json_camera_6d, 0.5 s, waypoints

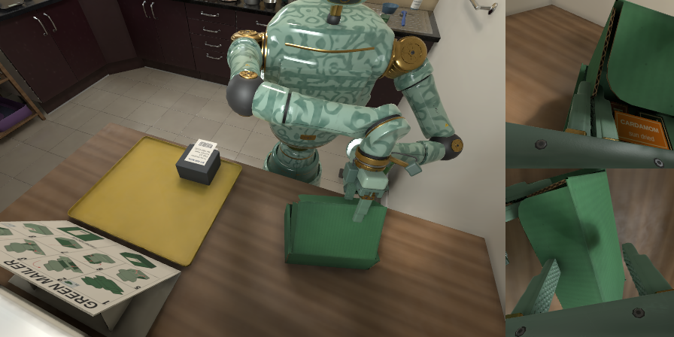R 250 92 588, -5 84 55, -9 54 -84, 71. L 324 134 658, -4 92 -38, -100 -5 -3, 2. Base. Camera 702, 2 -64 -77
{"right": {"position": [0.250, 0.092, 0.588], "rotation": [0.995, 0.091, -0.045, -0.087, 0.541, -0.837], "gripper": 0.071}, "left": {"position": [0.324, 0.134, 0.658], "rotation": [0.044, -0.381, -0.923, -0.998, -0.052, -0.027], "gripper": 0.002}, "base": [0.000, 0.000, 0.000]}

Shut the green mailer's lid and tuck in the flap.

{"right": {"position": [0.250, 0.068, 0.580], "rotation": [0.994, 0.097, -0.044, -0.093, 0.588, -0.804], "gripper": 0.070}, "left": {"position": [0.324, 0.133, 0.658], "rotation": [0.046, -0.387, -0.921, -0.998, -0.054, -0.027], "gripper": 0.000}, "base": [0.000, 0.000, 0.000]}
